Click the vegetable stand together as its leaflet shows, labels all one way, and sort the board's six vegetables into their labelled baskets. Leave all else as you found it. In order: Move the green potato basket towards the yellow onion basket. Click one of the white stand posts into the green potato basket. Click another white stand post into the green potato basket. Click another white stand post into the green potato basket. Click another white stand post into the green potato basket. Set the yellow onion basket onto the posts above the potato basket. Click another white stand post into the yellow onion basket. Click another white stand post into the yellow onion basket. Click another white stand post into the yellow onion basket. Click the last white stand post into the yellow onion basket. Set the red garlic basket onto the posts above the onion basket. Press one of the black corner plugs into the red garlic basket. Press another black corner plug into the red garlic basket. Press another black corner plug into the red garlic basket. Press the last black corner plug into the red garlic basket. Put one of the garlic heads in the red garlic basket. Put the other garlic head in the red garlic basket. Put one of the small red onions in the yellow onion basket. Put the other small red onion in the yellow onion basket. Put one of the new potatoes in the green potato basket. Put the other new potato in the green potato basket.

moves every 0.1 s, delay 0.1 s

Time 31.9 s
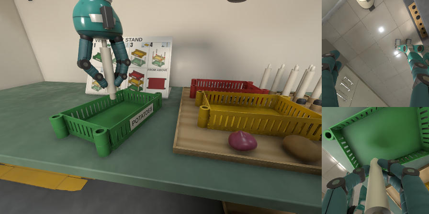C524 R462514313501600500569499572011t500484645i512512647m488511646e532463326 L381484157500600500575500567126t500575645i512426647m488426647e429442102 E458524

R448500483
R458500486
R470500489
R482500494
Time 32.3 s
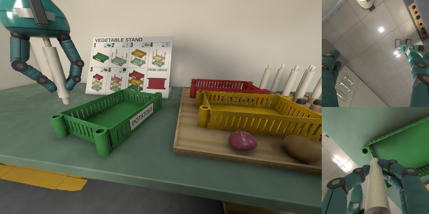C524 R441514306501600500569499572011t500484645i512512647m488511646e513463318 L381484157500600500575500567126t500575645i512426647m488426647e429442102 E458524

hold
hold
hold
hold
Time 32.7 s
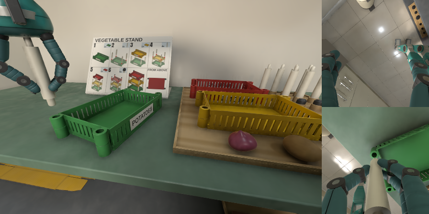C524 R438514305500600500569500572011t500484645i512512647m488511646e512463317 L381484157500600500575500567126t500575645i512426647m488426647e429442102 E458524

hold
R497509501500500499500
R496516501501500498500
R497517500
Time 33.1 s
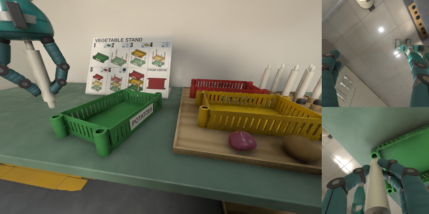C524 R437519305502600501569498572011t500484645i512512647m488511646e510465317 L381484157500600500574500567126t500575645i512426647m488426647e429442102 E458524

R498512500
R499511500
R500511500
R500513500
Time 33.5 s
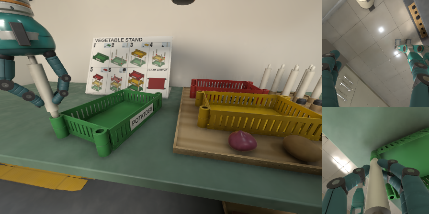C524 R436523305502600501569498572011t500484645i512512647m488511646e510467316 L381484157500600500575500567126t500575645i512426647m488426647e429442102 E458524

R500514500
R500514500
R500514500
R500515500
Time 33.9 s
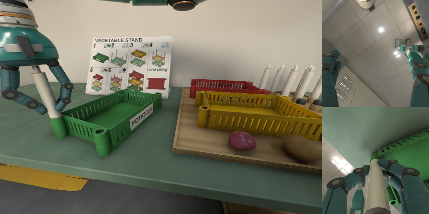C524 R436527306501600501569498572010t500484645i512512646m488511646e510469316 L381484157500600500574500567126t500575645i512426647m488426647e429442102 E458524

R500513500
R500509500
R500503500
R500500500500500499500
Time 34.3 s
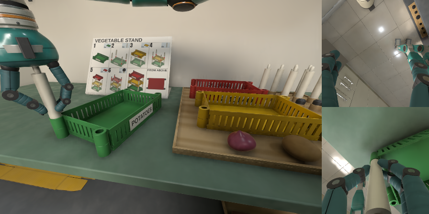C524 R436526305502600501569498572010t500484645i512512646m488511646e510469316 L381484158500600500575500567126t500575645i512426647m488426647e429442102 E458524

R500497500
R500496500
hold
hold
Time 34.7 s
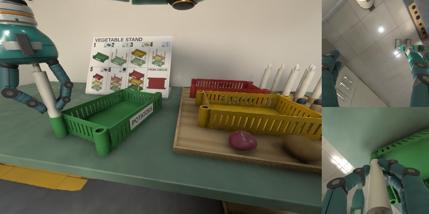C524 R437525305502600501569498572010t500484645i512512647m488511646e510468316 L381484157500600500575500567126t500575645i512426647m488426647e429442102 E458524

hold
R500502500t500521490i500483492m500484493
R500504500t500507497i500494498m500494498
Rt500499500i500501500m500501500
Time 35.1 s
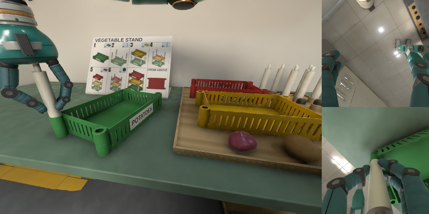C524 R437526305502600501569498572013t500483645i512513647m488512646e510469316 L381484157500600500575500567126t500575645i512426647m488426647e429442102 E458524

Rt500498500i500502500m500502500
Rt500497500i500503500m500503500
R502500500t500496500i500504500m500504500
R514494498499500499500t500490500i500512500m500513500
R529488496498501498500t500493500
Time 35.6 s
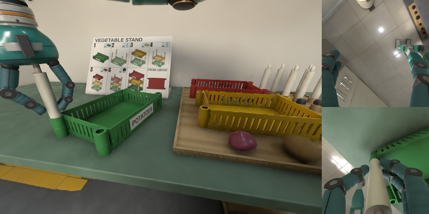C524 R439525305503600501569498572024t500477645i512519647m488518646e512468317 L381484157500600500575500567126t500575645i512426647m488426647e429442102 E458524

R546487495497501497500t500496500i500507499m500508500
R559490493496500496500e546492521
R565491493496500495500
R565491492496500495500
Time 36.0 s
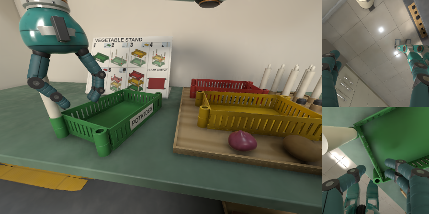C524 R466519302508600496569497572035t500473645i512525646m488525647e530465326 L381484157500600500575500567126t500575645i512426647m488426647e429442102 E458524

R565491492495500495500
R564491492495500495500
R565491492495500494500
R565491493495500494500
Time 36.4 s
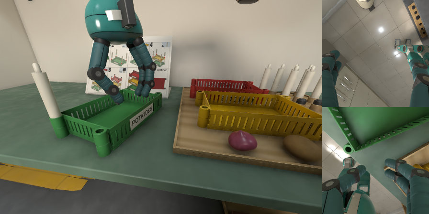C524 R491516299514599491569497572035t500473645i512525646m488525647e554462329 L381484157500600500575500567126t500575645i512426647m488426647e429442102 E458524

R565491499496500495500
R564491506496500496500
R562491517499500499500
R559492527502500502500
